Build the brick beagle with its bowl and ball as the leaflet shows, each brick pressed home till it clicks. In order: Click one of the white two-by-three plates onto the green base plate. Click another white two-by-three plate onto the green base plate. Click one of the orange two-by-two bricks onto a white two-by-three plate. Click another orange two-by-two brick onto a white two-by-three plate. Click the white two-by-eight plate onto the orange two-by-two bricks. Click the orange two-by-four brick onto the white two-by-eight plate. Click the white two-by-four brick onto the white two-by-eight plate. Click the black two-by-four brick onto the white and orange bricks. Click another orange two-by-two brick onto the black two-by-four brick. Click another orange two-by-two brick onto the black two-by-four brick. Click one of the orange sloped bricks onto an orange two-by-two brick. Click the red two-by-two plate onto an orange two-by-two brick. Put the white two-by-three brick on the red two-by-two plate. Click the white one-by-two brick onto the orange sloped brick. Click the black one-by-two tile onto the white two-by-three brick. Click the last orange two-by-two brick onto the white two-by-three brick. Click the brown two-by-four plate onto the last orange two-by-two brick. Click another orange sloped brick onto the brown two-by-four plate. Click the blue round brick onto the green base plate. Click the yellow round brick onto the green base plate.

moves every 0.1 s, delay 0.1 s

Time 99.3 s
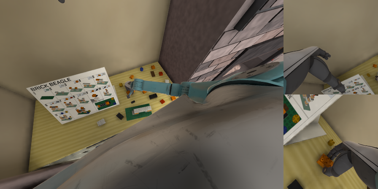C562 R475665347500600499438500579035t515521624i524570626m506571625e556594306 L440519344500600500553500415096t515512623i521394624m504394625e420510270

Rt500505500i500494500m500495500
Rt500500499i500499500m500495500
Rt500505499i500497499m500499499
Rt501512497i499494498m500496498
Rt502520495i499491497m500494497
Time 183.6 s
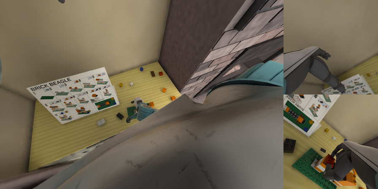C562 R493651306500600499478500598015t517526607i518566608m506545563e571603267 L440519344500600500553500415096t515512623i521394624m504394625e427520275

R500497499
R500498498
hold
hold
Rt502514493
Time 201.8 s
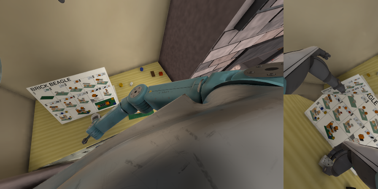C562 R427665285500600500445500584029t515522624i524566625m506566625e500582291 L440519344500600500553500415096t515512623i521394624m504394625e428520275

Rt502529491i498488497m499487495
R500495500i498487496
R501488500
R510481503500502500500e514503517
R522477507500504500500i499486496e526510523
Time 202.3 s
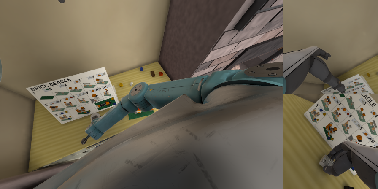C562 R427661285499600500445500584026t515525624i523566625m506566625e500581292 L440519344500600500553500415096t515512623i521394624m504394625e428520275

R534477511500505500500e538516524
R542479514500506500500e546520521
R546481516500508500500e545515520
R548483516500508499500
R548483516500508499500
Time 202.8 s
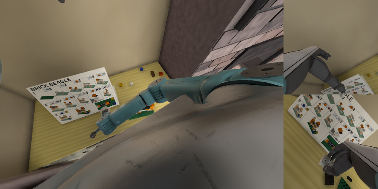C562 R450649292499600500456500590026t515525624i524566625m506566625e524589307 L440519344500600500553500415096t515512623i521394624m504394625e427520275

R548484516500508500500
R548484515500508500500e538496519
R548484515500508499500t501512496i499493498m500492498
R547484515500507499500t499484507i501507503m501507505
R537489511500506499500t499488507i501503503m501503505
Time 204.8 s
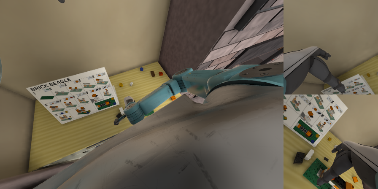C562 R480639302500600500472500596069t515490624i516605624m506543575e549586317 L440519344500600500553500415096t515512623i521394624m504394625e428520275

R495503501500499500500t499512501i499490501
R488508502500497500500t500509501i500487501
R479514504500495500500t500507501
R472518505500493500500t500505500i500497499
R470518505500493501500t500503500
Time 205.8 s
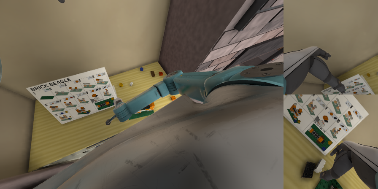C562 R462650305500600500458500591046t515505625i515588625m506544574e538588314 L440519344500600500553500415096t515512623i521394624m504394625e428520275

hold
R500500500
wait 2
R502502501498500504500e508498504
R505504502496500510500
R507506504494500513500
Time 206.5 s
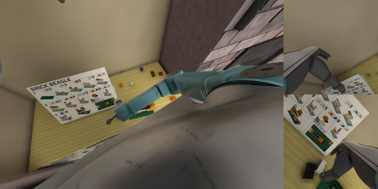C562 R462651305495600498458500591047t515505625i515589625m506543575e539587315 L440519344500600500553500415096t515512623i521394624m504394625e428520275

R508506504493500514500
R507506504493500516500
R507507504493500517500e531498501
R508507504493500516500e528497500
R508507503493500515500e526499497
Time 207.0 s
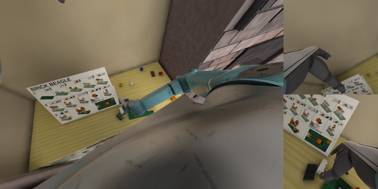C562 R465654307468594485458500591047t515505625i515589625m506543575e555587316 L440519344500600500553500415096t515512623i521394624m504394625e427520275

R507506503494500514500
R505507502495500512500
R499511499496500507500
R493516496
R489518495
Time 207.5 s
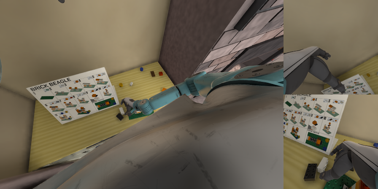C562 R466659307451584477458500591047t515505625i515589625m506543575e564588313 L440519344500600500553500415096t515512623i521394624m504394625e427520275

R489517495
R494510497
R498503499
hold
hold
Rt500502500i500497500
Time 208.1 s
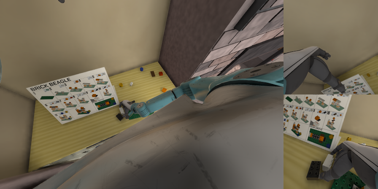C562 R462664305451584477458500591047t515505625i515589625m506543575e560592309 L440519344500600500553500415096t515512623i521394624m504394625e428520275

Rt500504500i500495500
Ri500495500
Rt500504500i500495500
Rt500503500i500495500
Rt500503500i500495500
Rt500503500i500495500
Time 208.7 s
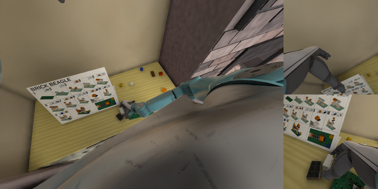C562 R462664305451584477458500591039t515509625i515582625m506543575e560592309 L440519344500600500553500415096t515512623i521394624m504394625e428520275

Rt500503500i500495500
Rt500503500i500495500
Rt500504500i500495500
Rt500504500i500495500
Rt500504500i500495500
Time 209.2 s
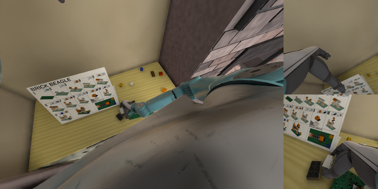C562 R463664305451584477458500591031t515513625i515575625m506543574e560592309 L440519344500600500553500415096t515512623i521394624m504394625e428520275

Rt500504499i500495499
Rt501515498i502486497m500500497
Rt502524495i503477493
Rt502526494i503475493m500500497
Rt502528494i503474493m500500497
Rt502527494m500500497
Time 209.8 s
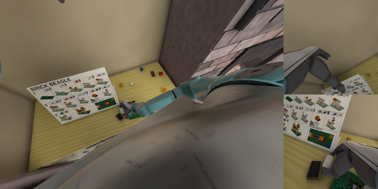C562 R463664305451584477458500591027t515516624i516572625m506543571e560592309 L440519344500600500553500415096t515512623i521394624m504394625e428520275

Ri503474492m500500497
Rm500500497
hold
Rm501500497
R500499500
R500492500m500500497e500496506
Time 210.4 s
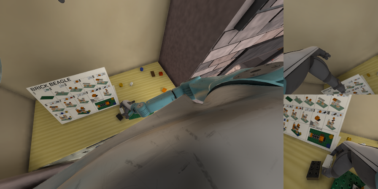C562 R462664305451584477458500591027t515516624i517572625m506543566e560592309 L440519344500600500553500415096t515512623i521394624m504394625e428520275

R500484501e502493509
R500480501e504492509
R500481500t503527494m500501499e504494507
R500488500e502496505
hold
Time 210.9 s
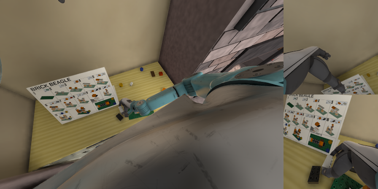C562 R462656306451584477458500591027t515516624i517572625m506544563e561589313 L440519344500600500553500415096t515512623i521394624m504394625e427520275

hold
hold
R503500505502500496500
R505499510505500491500
R506499512505500489500
R506499512505500488500
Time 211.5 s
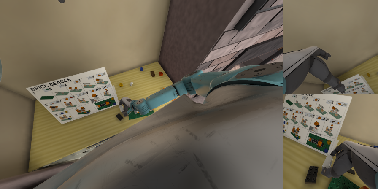C562 R464656308458589481458500591027t515516624i517572625m506544563e560587316 L440519344500600500553500415096t515512623i521394624m504394625e428520275

R507499513506500488500
R507499513506500487500
R507499514506500487500e487492509
R507499515506500487500
R508500516506500486500
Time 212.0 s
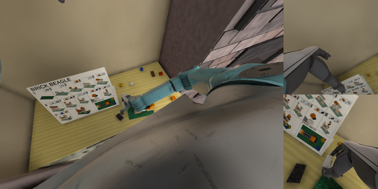C562 R468656315477597490458500591027t515516624i517572625m506544563e555584319 L440519344500600500553500415096t515512623i521394624m504394625e428520275

R508500516506500485500t504527494m500501500
R508500516507500484500
R508500516508500484500
R509500517508500484500
R509500518507500484500e482495504
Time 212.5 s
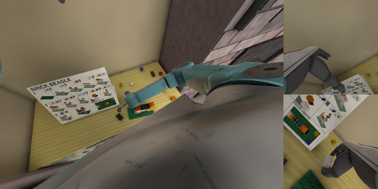C562 R474656324505600502458500591028t517516624i517572625m506545563e548582322 L440519344500600500553500415096t515512623i521394624m504394625e427520275

R509501517507500484500e481495503
R508501517508500484500
R509501517508500484500
R509501517507500484500
R509501517507500485500
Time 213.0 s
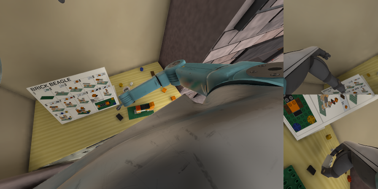C562 R480656334534593516458500591028t517516624i517572625m506545563e538580322 L440519344500600500553500415096t515512623i521394624m504394625e428520275

R508501516507500485500
R508501516507500486500
R508501515506500486500
R508501514506500487500
R507501513506500488500
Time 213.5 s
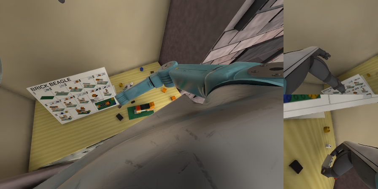C562 R486656344558577527458500591028t517516624i517572625m506545563e530580320 L440519344500600500553500415096t515512623i521394624m504394625e428520275

R507502513506500488500
R507502513505500488500e484500493
R507502512505500489500
R506503511505500490500
R504511506503500494500
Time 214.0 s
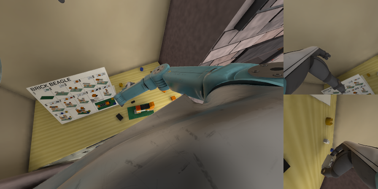C562 R490656351573559534458500591028t517516624i517572625m506545563e522580316 L440519344500600500553500415096t515512623i521394624m504394625e428520275

R501518502
R500523501
R499522500
R500514499
Rt501528493i502475492
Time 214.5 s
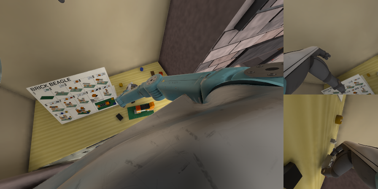C562 R491665353576554535458500591028t517516624i517572625m506545563e515585305 L440519344500600500553500415096t515512623i521394624m504394625e428520275

hold
R500500501
hold
Rt501520496i501481495
Rt500507499i500493499
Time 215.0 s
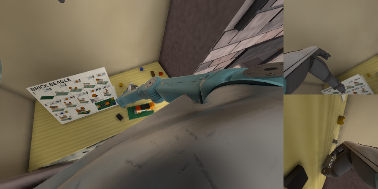C562 R491666353576555535458500591028t517516624i516572625m506545563e514586303 L440519344500600500553500415096t515512623i521394624m504394625e428520275

Rt500499500i501500500
Rt500499500i501501500
Rt500499500i501502500
Rt500498500i500502500
Rt500495500i500507500m500499502
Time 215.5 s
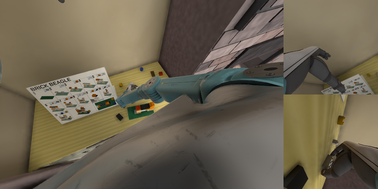C562 R491666353576555535458500591031t517514624i516575625m506545563e515586303 L440519344500600500553500415096t515512623i521394624m504394625e428520275

Rt500491500i500512500m500499505
Rt499494500m500498507
Rm500499507
Ri499502500m500500506
hold
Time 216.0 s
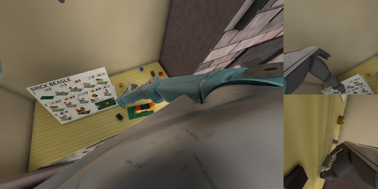C562 R491666353576555535458500591044t516506624i516587625m506543571e515586303 L440519344500600500553500415096t515512623i521394624m504394625e428520275

hold
Rm500500501
R499499500m500500501
R493495497
R487491494e497500496
R485489493e496501495
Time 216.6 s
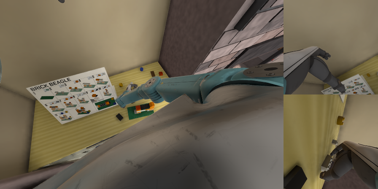C562 R490665352576555535458500591045t516506624i515587626m506544574e514586303 L440519344500600500553500415096t515512623i521394624m504394625e427520275

R486490493e498499497
R493492496498500504500e510499511
R500493500496500509500
R505493503495500511500
R506493503494500512500
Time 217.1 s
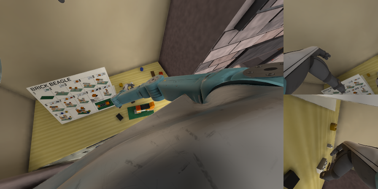C562 R485660350572560534458500591045t516506624i515587626m506544574e518585307 L440519344500600500553500415096t515512623i521394624m504394625e428520275

R505493502494500513500
R505493502494500513500
R506493503493500514500
R507492503493500515500
R507492503493500516500
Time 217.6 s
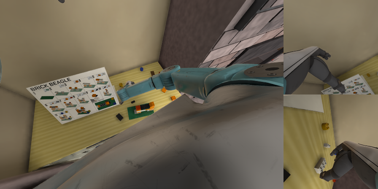C562 R487657351555580526458500591045t516506624i515587626m506544574e535583319 L440519344500600500553500415096t515512623i521394624m504394625e428520275

R507493503493500516500
R507493503492500515500
R507493503492500515500e531489508
R506493504493501515500
R506493503494500514500
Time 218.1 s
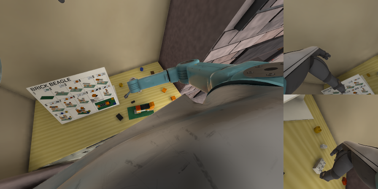C562 R490654352529595514458500591045t516506624i515587626m506544574e554578324 L440519344500600500553500415096t515512623i521394624m504394625e427520275

R506494502494500513500
R506494503494500512500
R506495503495500511500
R505496502495500510500
R503497501497500507500
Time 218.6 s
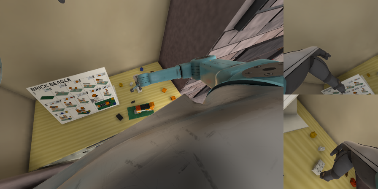C562 R492651353506600503458500591045t516506624i515587626m506544574e567574325 L440519344500600500553500415096t515512623i521394624m504394625e427520275

hold
hold
hold
Ri500501500m500500501
Rt500496501i502506501m499501512
Rt500489500i505512500m498514535
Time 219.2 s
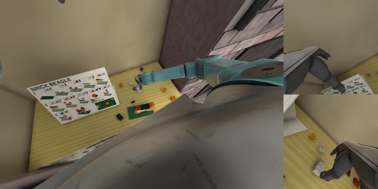C562 R492650353500600500458500591045t516506624i515587626m506544574e571573325 L440519344500600500553500415096t515512623i521394624m504394625e427520275

Rt500485499i506515499m499537547
Rt500486498i506511498m501557537
Ri505507498m502549517
Rm502528502
Rm501512499
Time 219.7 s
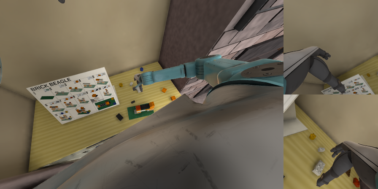C562 R492650353500600500458500591095t515488623i522602625m506595626e571573325 L440519344500600500553500415096t515512623i521394624m504394625e427520275

hold
R500500500500502500500t500505501i500497500m500493500
R500501500500505500500t500511501i500491500m500488500
R500501500500511500500t500513501m500488500
R500501500500519500500t500513500i500495498m500488500
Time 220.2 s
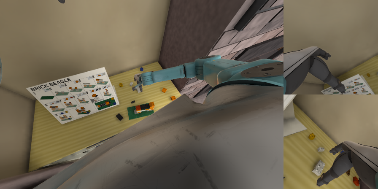C562 R492650353500600500461500592090t515493624i523597627m507599625e570574325 L440519344500600500553500415096t515512623i521394624m504394625e427520275

R500502500500525500500t500513500i500494499m500488500e483511497
R500502500500528500500t499506500i500490500m500494500
R500502500500529500500t500506500i500495500m500495500
R501502499500529499500t500504500i500496500m500497500
R501501500500529499500i500500499m500498500
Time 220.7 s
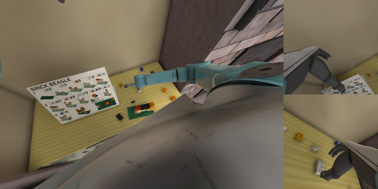C562 R493651353500600500511500599061t515509624i523585626m507584625e559582321 L440519344500600500553500415096t515512623i521394624m504394625e428520275

R501502500500529500500t500511499i500495499m500494499
R500502500500529500500t500502500i500499500m500499500e474508494
R500502499500529500500t500499500i500499500
R500501500501529500500
R501502500500529499500t500497500
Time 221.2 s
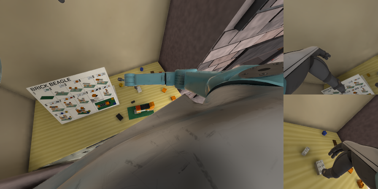C562 R493652353499600500557501582052t515514624i523582625m507581625e548586318 L440519344500600500553500415096t515512623i521394624m504394625e428520275

R500502500500528499500m500501500
R500503500500526500500
R500505500500520500500
R500507500500512500500
R500507500501506500500
